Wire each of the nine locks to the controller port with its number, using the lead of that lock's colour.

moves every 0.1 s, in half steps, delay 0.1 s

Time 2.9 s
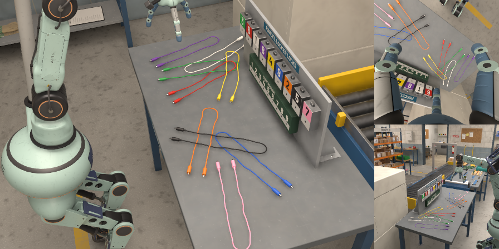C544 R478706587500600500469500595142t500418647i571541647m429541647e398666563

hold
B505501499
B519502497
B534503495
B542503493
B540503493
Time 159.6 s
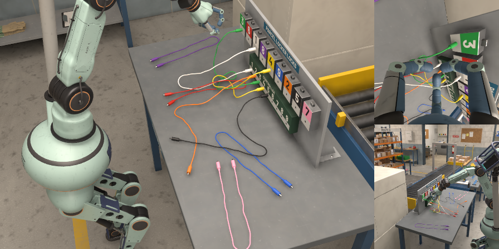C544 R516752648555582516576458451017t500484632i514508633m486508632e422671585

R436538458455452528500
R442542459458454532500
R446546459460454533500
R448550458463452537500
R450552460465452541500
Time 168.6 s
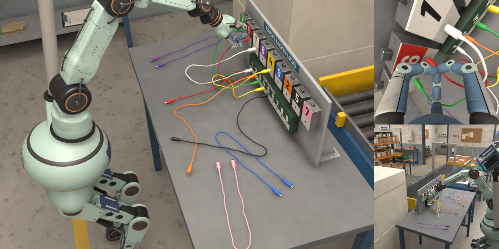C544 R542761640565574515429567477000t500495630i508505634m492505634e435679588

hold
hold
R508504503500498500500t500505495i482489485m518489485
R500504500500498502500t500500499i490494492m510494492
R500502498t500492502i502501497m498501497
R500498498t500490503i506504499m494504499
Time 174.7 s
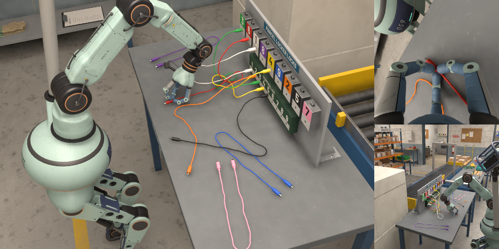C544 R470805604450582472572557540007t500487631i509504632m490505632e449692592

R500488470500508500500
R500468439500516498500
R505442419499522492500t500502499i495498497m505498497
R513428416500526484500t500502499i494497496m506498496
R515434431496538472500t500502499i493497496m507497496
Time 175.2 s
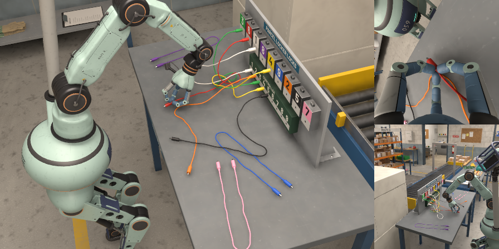C544 R470799594450583477577555532006t500488631i509504632m490505632e445685584

R516446450493552465500t500503499i492497495
R515458462495558462500i491497494m508496495
R516462468497560460500t500503499i490496494m509496494
R516466472497558464500t500503499i490496493m510496493
R519470475500560466500t500503499i489496493m511496493
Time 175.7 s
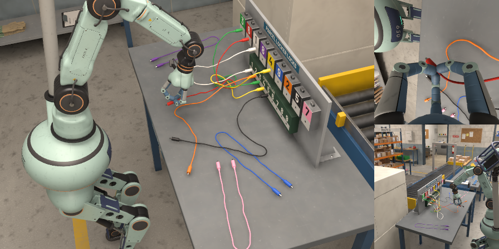C544 R475785580472596493596527489002t500491629i509503632m491503632e427671571

R521474477502562467500t500504499i488496492m512496492
R521476479506562467500t500504498i487495491m513495491
R523476479508562469500t500505497i486495489
R524478481510562470500t500506497i485494489m514494489
R526482482512564472500i484494488m515494488
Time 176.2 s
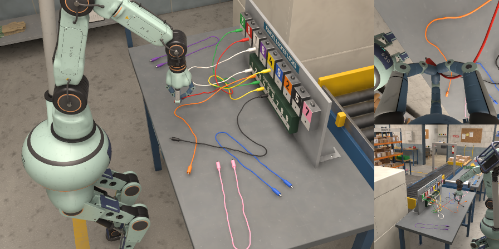C544 R481778574502600504577501436002t500492630i509502633m491503633e411664567

R526484482517564476500t500507496i484493487m516493488
R528484484519564477500i483493486m517493487
R530486486521564479500
R535490487524562481500t500508495i482492485m518492486
R537490487528562482500
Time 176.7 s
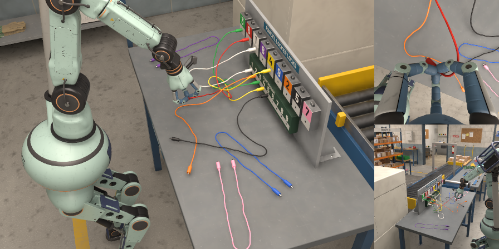C544 R491773569531595511521505402001t500493630i509502633m491503633e402662566

R539492489530562484500
R541496491532562486500
R545498490535560489500
R547500492537558491500
R552504495540558495500
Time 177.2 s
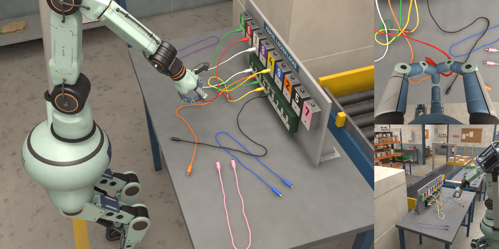C544 R501771567548586515472531409001t500493630i509502634m491503634e405663566

R556506497544558496500
R560510498544554496500
R567514501546554498500
R575520506548552498500
R586526509546548498500
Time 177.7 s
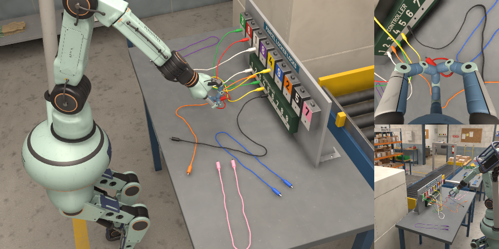C544 R518773566560578520435561454001t500493630i509502634m491503634e417666564

R601536517536534499500
R608544524524516497500
R601548529512502496500
R587544531503496496500
R567536532501494496500
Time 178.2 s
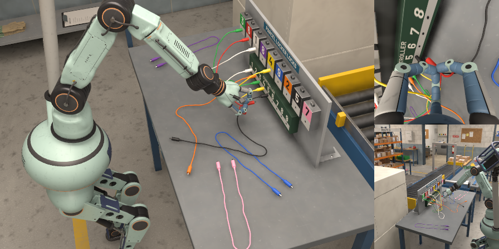C544 R544784571566571525429569490001t500493630i509502634m491503634e441679563

R546528530501494496500
R522512517
R507502507
hold
hold
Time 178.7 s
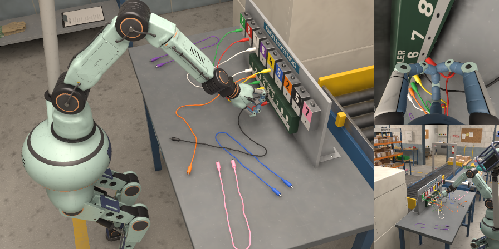C544 R555790577566569528431571489001t500493630i509502634m491503634e451687564

hold
hold
R504502503
R509502507498502502500
R511502507499504504500
R511502505499504504500
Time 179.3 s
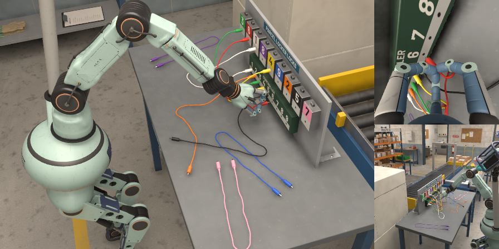C544 R556790577566570528430571489001t500493630i509502634m491503634e451687564

R506502503
R506500503500502500500
R508498503
R513500504
R515500504
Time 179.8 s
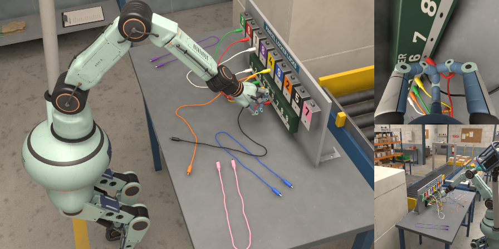C544 R558790578565571526429569490001t500493630i509502634m491503634e452688565

R517500506
R521500507
R523500507
R523500507
R525502509
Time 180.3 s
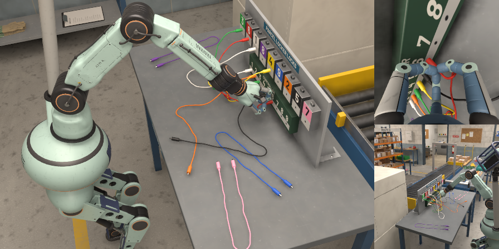C544 R561790579565571526428569490001t500494630i509504634m492504633e454690565

hold
Rt500506496i481489485m518489486
hold
hold
R508504503500500500500t500504497i482489487m516489488
R498504500500500502500t500498500i490494493m509493494
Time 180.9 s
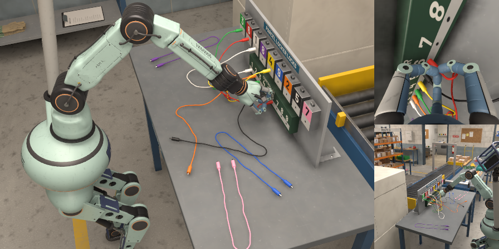C544 R561790579565571526428569490001t500497629i509506633m491507633e454690565

R496502501t500490502i501500497m498500498
R498498500t500489503i505504499m495503500
R494488501t500490504i506505500m494504500
R490478497500502498500
R481468494t500498500i502501500m498501500
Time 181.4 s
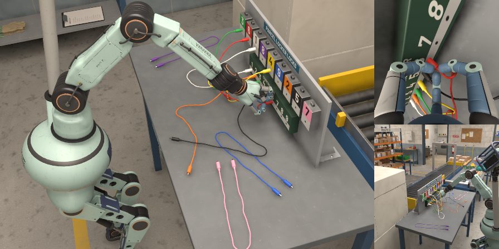C544 R560788579565572526428569490015t500484633i514508632m487507632e452688565

R476464489t500500499
R484464468494500497500i499500500
R496470442485498496500t500501500
R515476415471488496500
R531484399455476496500
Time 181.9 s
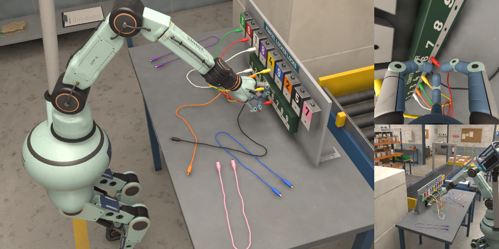C544 R557779569567572521430570484017t500484632i514508633m486508632e446683562

R537496398443468497500
R536504403439466500500
R530512405438466504500
R525516402436466506500
R517518401439468508500
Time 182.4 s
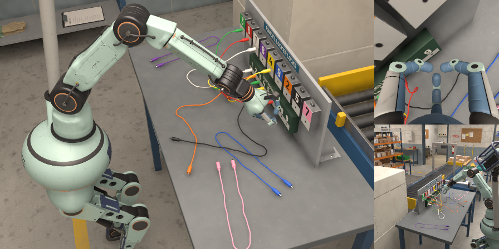C544 R565780541562578500443546432016t500484632i514508633m486508632e453689556

R509520398439470510500
R500526391440470518500
R495530388441472526500
R490536396449476529500
R491540412459482530500
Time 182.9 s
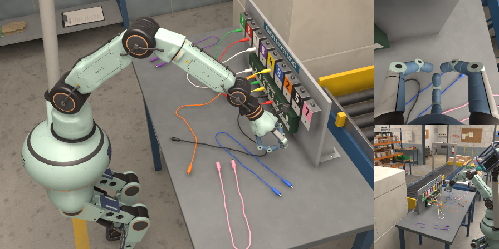C544 R566786514554580475461497408016t500484632i514508633m486508632e458696550

R494542436473490524500
R499538464486496514500
R500524484
hold
hold
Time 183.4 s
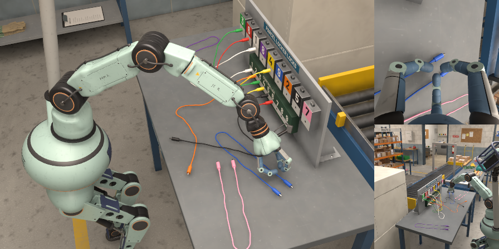C544 R564796499543582462473472408016t500484632i514508633m486508632e464705546

hold
R511516492
R520532485
R520540485
R515532490
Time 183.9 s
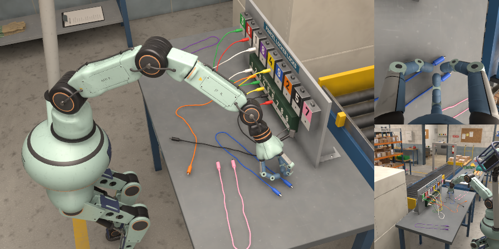C544 R567801497542582462473472408016t500484632i514508633m486508632e467710544

R509522495
R506516497
R502512498
R502508500
R500506500
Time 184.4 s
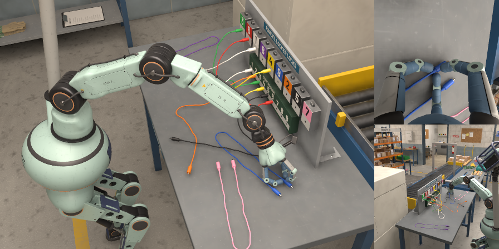C544 R569805496543582462472472408016t500484632i514508633m486508632e469714543

hold
Rm499500501
Rt500504501i496497500m503497501
hold
Rt500505500i496497500m504497500
Rt500505500i501500500m505497500
Rt500505500m501500500
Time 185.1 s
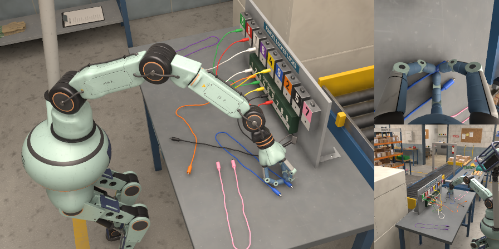C544 R569805496543582462472472408009t500489633i512507633m489507633e469714543

Rt500504497i494497496m506496495
Rt500503497i492496497m506495495
hold
hold
hold
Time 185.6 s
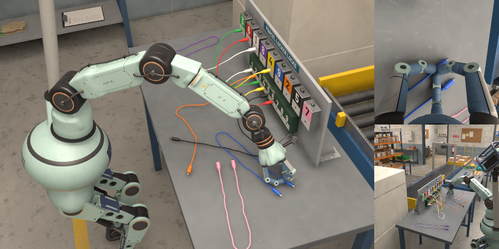C544 R569805496543582462472472408004t500490633i508505630m491506633e469714543

R498476502500496498500
R495442511499490496500t500504497i498499500m506496496
R488422528501478492500t500505497i497498499m507495495
R480424545501466492500t500506496i497498498
R479440553501460496500t500507496i496497498m508494494
